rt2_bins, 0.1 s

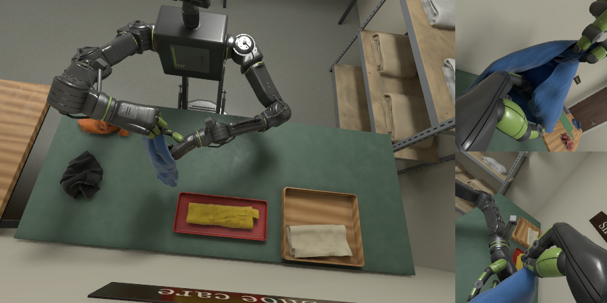R 525 -7 429, -1 30 -95, 2 95 30, 0, tips 15 42 125, 23 46 124, 6 50 127, -10 43 56, -22 42 51. L 519 -54 306, -21 -98 -2, -98 21 0, 54, tips 15 -12 125, 24 -81 125, 6 -81 125, -10 -40 66, -21 -39 60. Base. Camera 780 164 1005, -34 4 -94, -9 99 8

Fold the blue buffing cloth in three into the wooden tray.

0 128 128 128 128 128 128 255 128 128 128 128 128 128 128 128 128 128 128 128 128 128 128 128 127 130 128 128 124 110 128 128 128 128 128 128 128 128 128 128 128 128 128 128 128 128 128 128
